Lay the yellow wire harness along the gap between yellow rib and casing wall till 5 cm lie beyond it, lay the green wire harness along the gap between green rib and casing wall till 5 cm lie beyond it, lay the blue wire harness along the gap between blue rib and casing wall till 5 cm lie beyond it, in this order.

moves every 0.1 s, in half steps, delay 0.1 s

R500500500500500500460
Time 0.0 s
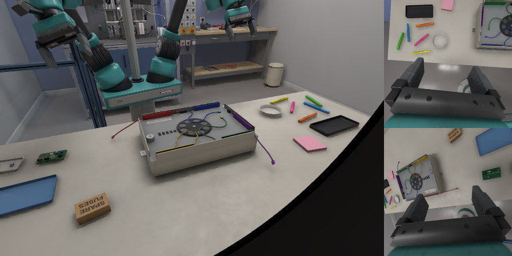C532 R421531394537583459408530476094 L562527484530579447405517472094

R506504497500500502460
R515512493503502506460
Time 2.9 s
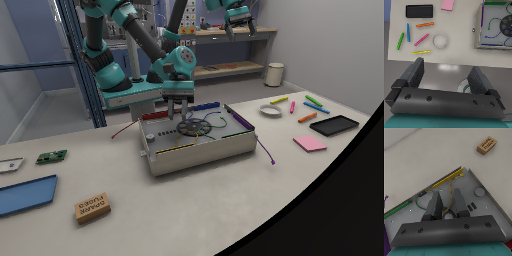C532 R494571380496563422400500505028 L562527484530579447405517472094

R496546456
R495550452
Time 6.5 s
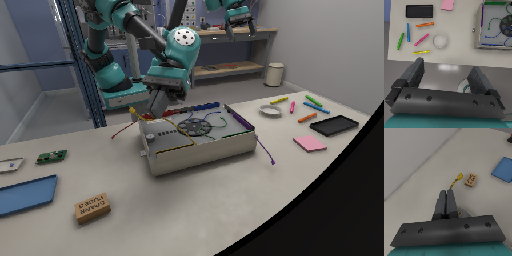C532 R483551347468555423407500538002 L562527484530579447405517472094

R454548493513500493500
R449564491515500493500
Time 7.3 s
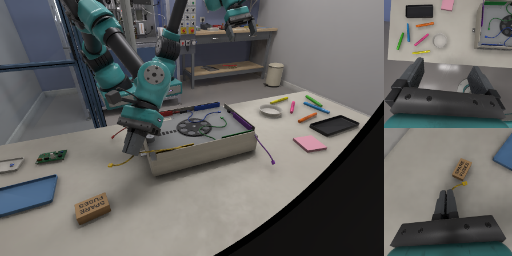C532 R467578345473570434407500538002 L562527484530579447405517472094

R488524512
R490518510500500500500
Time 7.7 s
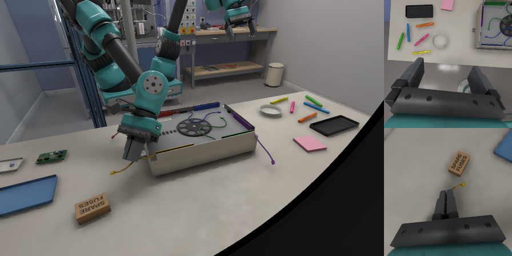C532 R466584348474571435407500538002 L562527484530579447405517472094

R496502499
hold
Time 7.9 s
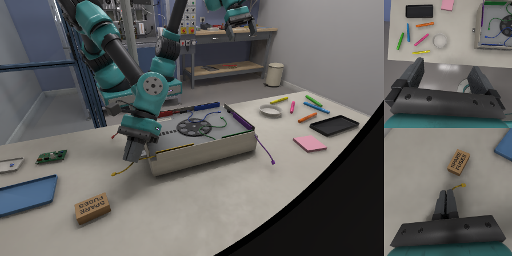C532 R465585348474571435407501538002 L562527484530579447405517472094

hold
R495500497500500502526
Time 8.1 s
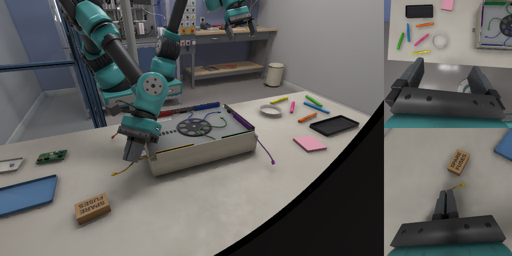C532 R465585348474571435407501538002 L562527484530579447405517472094

hold
hold
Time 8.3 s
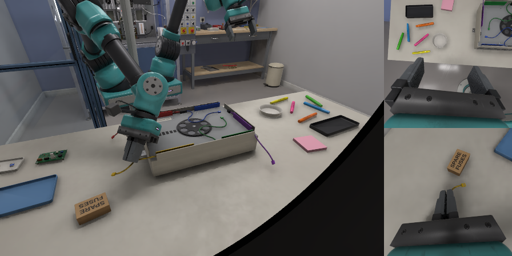C532 R465585348474571435407500538008 L562527484530579447405517472094

hold
hold
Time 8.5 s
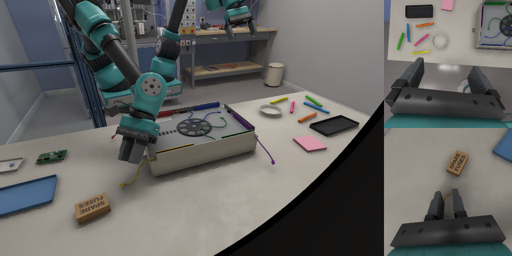C532 R465585347473571435407500538026 L562527483530579447405517472094

R500500502 L500500500
hold
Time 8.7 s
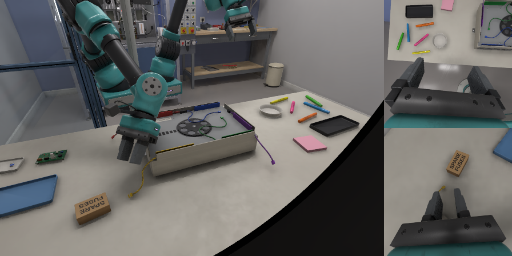C532 R465585348473571435407500538028 L562527484530579447405517472094

R507490503
R514476508498498498500 L500500500
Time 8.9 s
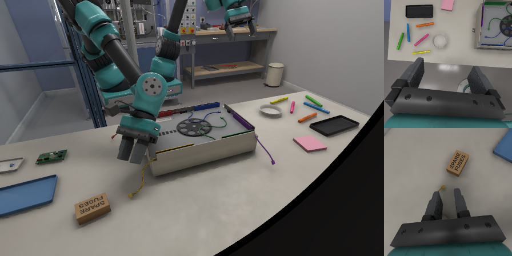C532 R465585348473571435407500538028 L562527484530579447405517472094

R528464517498494498500
R545462530496492501500
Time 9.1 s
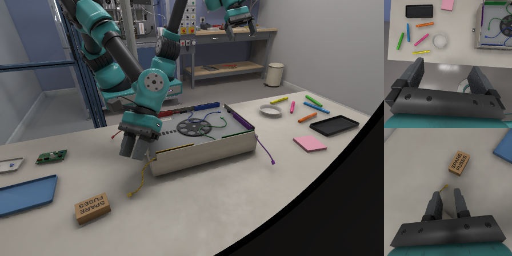C532 R467581349475570434407501537028 L562527484530579447405517472094

R566462544494488501500
R573470553494484503500
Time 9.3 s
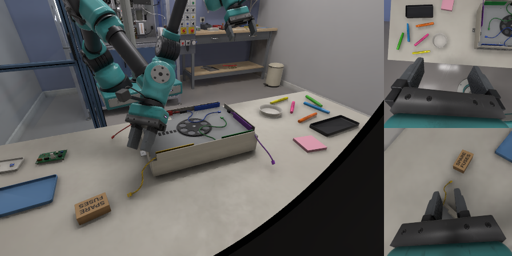C532 R473577353477569432406501533028 L562527484530579447405517472094

R579474560494482503500
R582480564494482501500
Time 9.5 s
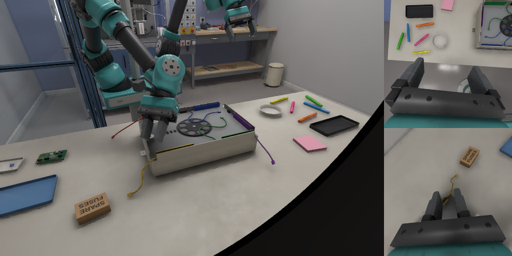C532 R481574359481568429404500527028 L562527484530579447405517472094

R580486566494482501500
R578490568492482502500
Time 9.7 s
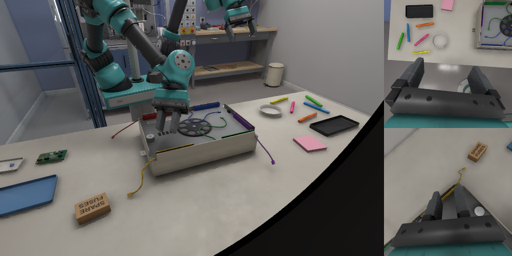C532 R490572366485566426402501520028 L562527484530579447405517472094

R575492571492480502500
R573492573494480501500
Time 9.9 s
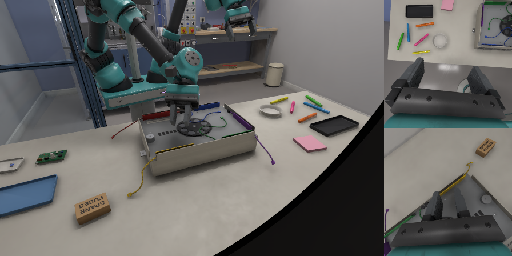C532 R499571374490563423401501513028 L562527484530579447405517472094

R572494576494480501500
R570496578494480499500
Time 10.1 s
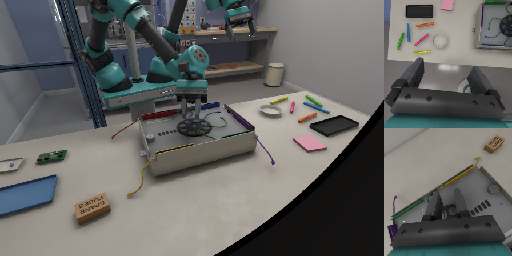C532 R507570382496561421400500505028 L562527484530579447405517472094

R566498577494480499500
R565500581494480499500
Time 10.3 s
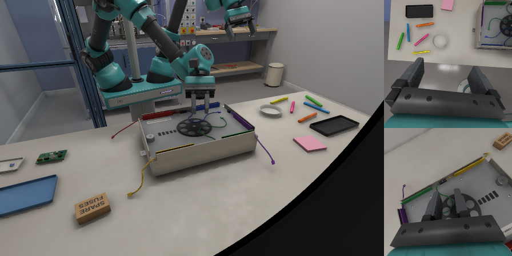C532 R514569390502559420400500498028 L562527484530579447405517472094

R561502584494480499500
R557502583496480499500
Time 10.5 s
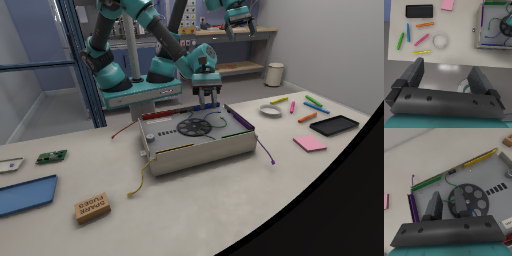C532 R521569400508557418400500490028 L562527484530579447405517472094

R550502578496482501500
R539504566496484501500
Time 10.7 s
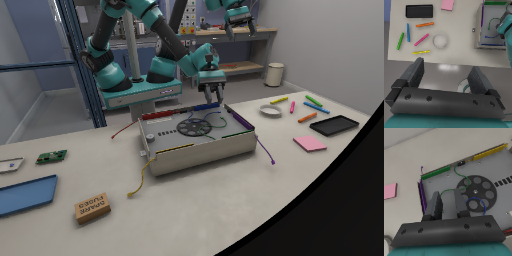C532 R527570409514556418401500483028 L562527484530579447405517472094

R530504547498488498500
R521504535498492498500
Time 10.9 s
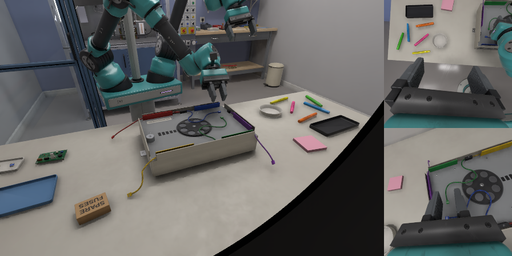C532 R531570415519555418403500478028 L562527484530579447405517472094

R510502518
R503500507500498500500
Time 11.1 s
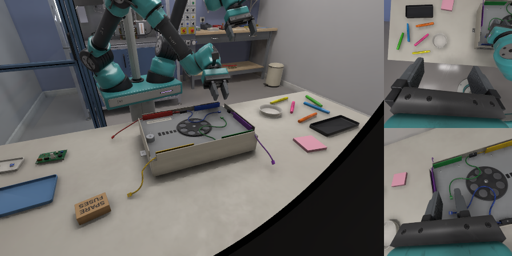C532 R533570418521554418403500476028 L562527484530579447405517472094

hold
hold
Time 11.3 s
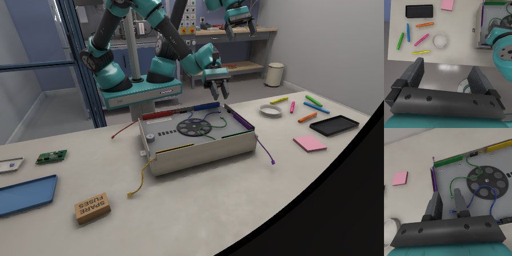C532 R533570419521554418403500475028 L562527484530579447405517472094

hold
R504510487
R506520477
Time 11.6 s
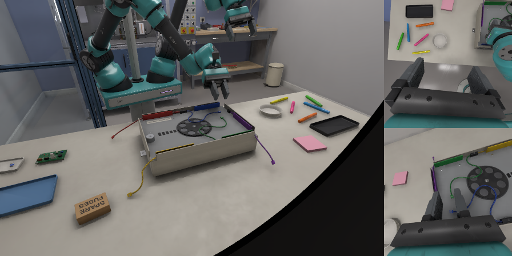C532 R533570419521554419403500475028 L562527484530579447405517472094

R510530466
R510534457
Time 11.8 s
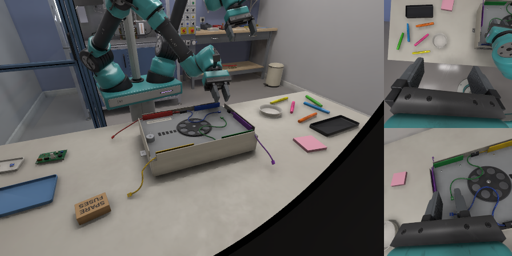C532 R534573416521554419403500475028 L562527483530579447405517472094

R510540455
R511538461
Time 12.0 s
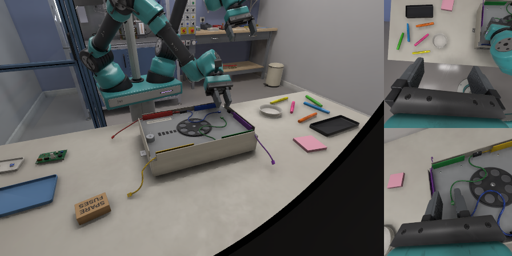C532 R535576411521554419403500475028 L562527484530579447405517472094

R508538470
R504532481
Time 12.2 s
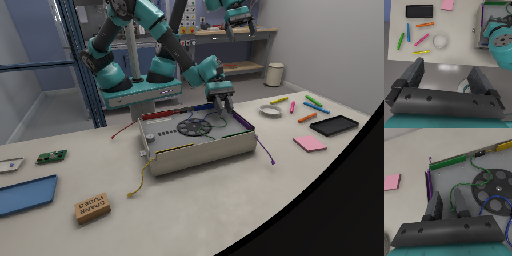C532 R536581407521554419403500475028 L562527484530579447405517472094

R502524487
R501516496
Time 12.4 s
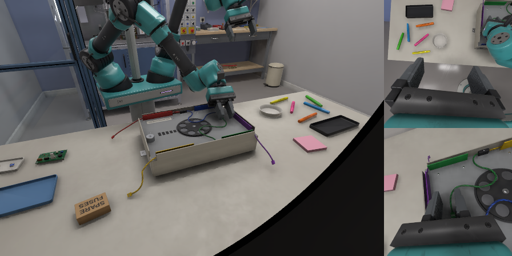C532 R536584405521554419403500475028 L562527484530579447405517472094

hold
hold
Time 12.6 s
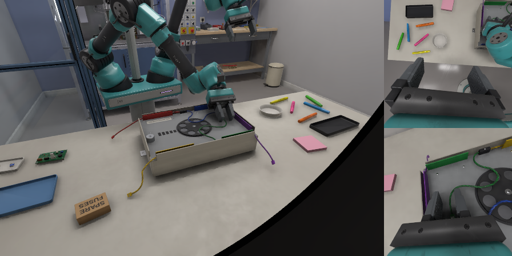C532 R536585404521554418403500475028 L562527484530579447405517472094

R500508500500500500472
hold
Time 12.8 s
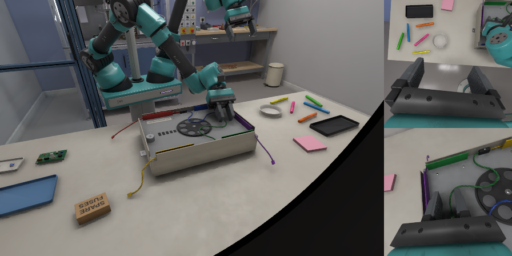C532 R536585404521554418403500475028 L562527484530579447405517472094

hold
hold
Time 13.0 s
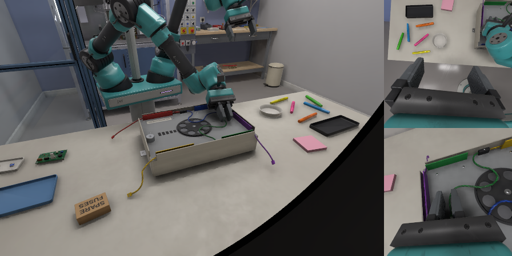C532 R536585404521554418403500476012 L562527484530579447405517472094

hold
R502508500
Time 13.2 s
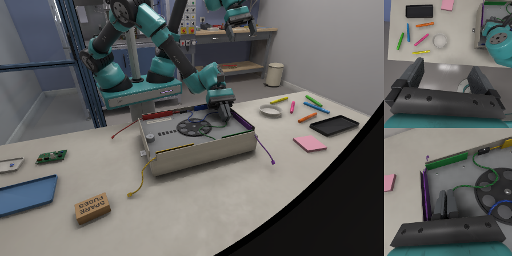C532 R536585404521554418403500476003 L562527484530579447405517472094

R502498500
R502480500
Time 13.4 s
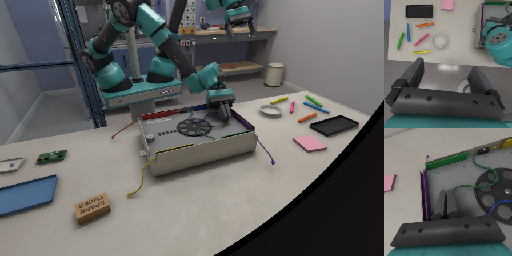C532 R536585404520554418403500476003 L562527484530579447405517472094

R504452497502498500500
R507428493
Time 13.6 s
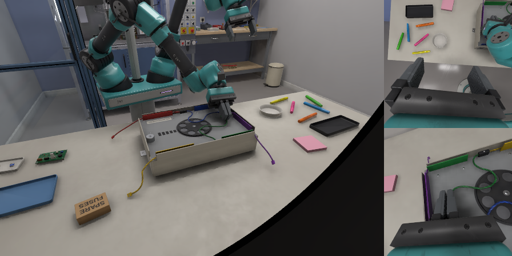C532 R537582404521554418403500475003 L562527484530579447405517472094

R519420480500496500500
R534418465498494500500
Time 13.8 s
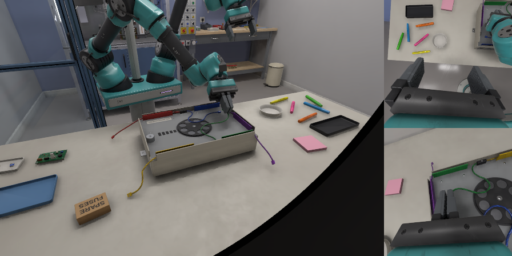C532 R538574403522554419403500474003 L562527484530579447405517472094

R544422453498492500500
R551426447498488498500
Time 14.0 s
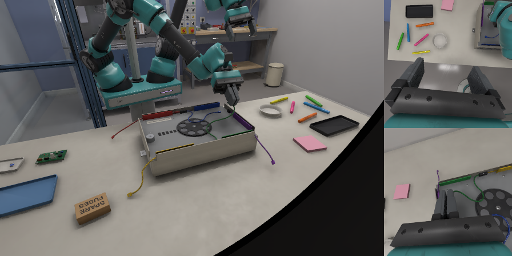C532 R542565398524554419404500472003 L562527484530579447405517472094

R554430445500488498500
R556430442500488500500
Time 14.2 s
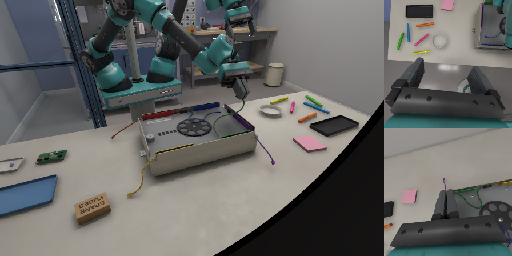C532 R548558392527554420405500468003 L562527484530579447405517472094

R555434447498488500500
R546442452498490498500
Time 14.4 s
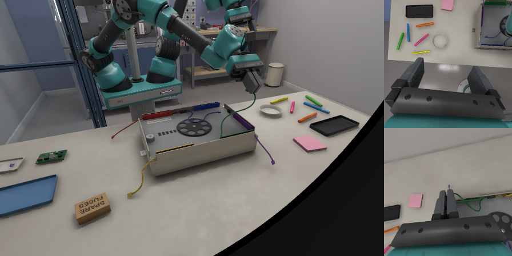C532 R554550386531554422407500463003 L562527484530579447405517472094

R536454463498494498500
R525468473498496498500
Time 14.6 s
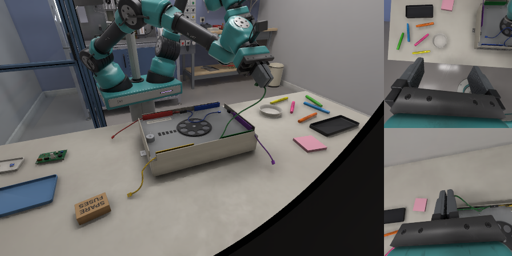C532 R558544381534554422408500460003 L562527484530579447405517472094

R515482485498496500500
R507492493500498500500
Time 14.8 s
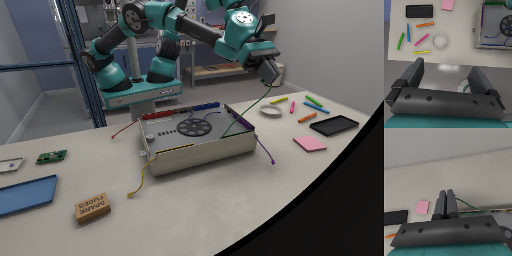C532 R561541379535553423409500459003 L562527484530579447405517472094

hold
hold
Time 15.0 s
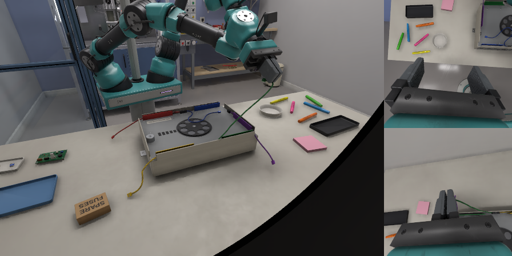C532 R561541378535553423409500459003 L562527484530579447405517472094

hold
R513512506
R527526515
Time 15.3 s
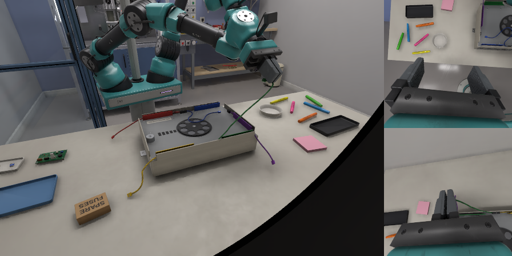C532 R561541378535553423409500459003 L562527484530579447405517472094

R541546525
R548558529
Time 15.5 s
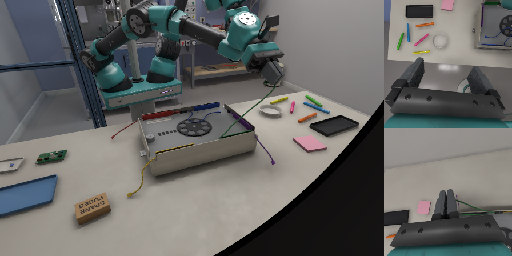C532 R564544380535553423409500459003 L562527484530579447405517472094

R551572531
R544574526
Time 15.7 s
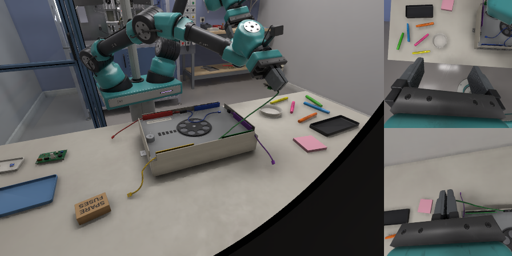C532 R569550383535553423409500459003 L562527484530579447405517472094

R537576523
R531576523
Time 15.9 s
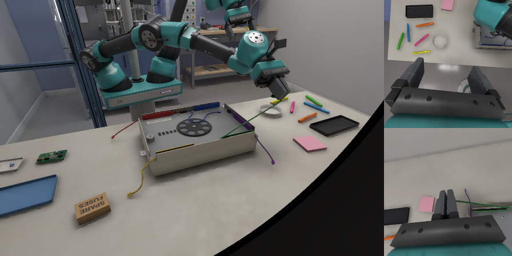C532 R574558386535553423409500459003 L562527483530579447405517472094

R526574519
R520570517
